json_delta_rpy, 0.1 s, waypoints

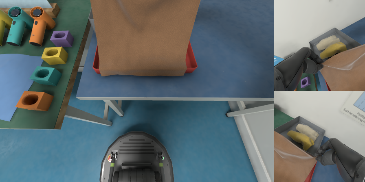R 593 -154 1010, 0 21 -98, 100 1 0, 0, tips 14 39 125, 24 47 125, 7 48 125, -10 43 56, -22 42 51. L 591 98 1010, 0 -21 -98, -100 -1 0, 0, tips 16 -42 124, 24 -49 125, 6 -45 124, -10 -43 56, -22 -42 51. Base. Head 0 45. Camera 256 0 1086, 39 0 -92, 0 -100 0

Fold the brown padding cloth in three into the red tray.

{"right": {"position": {"x": 22.4, "y": 0.8, "z": -19.2}, "rotation": {"roll": -0.2, "pitch": -0.5, "yaw": -0.4}, "thumb": {"thumb_x": 6.4, "thumb_y": 36.2, "thumb_z": -18.7}, "index": {"index_x": -6.0, "index_y": -15.6, "index_z": -8.1}, "middle": {"middle_x": -2.9, "middle_y": -17.1, "middle_z": -10.4}, "ring": {"ring_x": -0.1, "ring_y": 0.3, "ring_z": -0.2}, "little": {"little_x": 0.5, "little_y": -0.2, "little_z": 0.5}}, "left": {"position": {"x": 22.4, "y": 0.2, "z": -18.7}, "rotation": {"roll": 0.1, "pitch": 0.2, "yaw": 0.0}, "thumb": {"thumb_x": 4.5, "thumb_y": -37.9, "thumb_z": -22.8}, "index": {"index_x": -7.2, "index_y": 19.7, "index_z": -9.9}, "middle": {"middle_x": -2.8, "middle_y": 16.3, "middle_z": -11.7}, "ring": {"ring_x": -0.1, "ring_y": -0.2, "ring_z": -0.1}, "little": {"little_x": 0.7, "little_y": 0.8, "little_z": 0.7}}, "base": {"forward": 0.0, "left": -0.1, "turn_left": 0.0}, "head": {"pan": -0.1, "tilt": -0.2}}
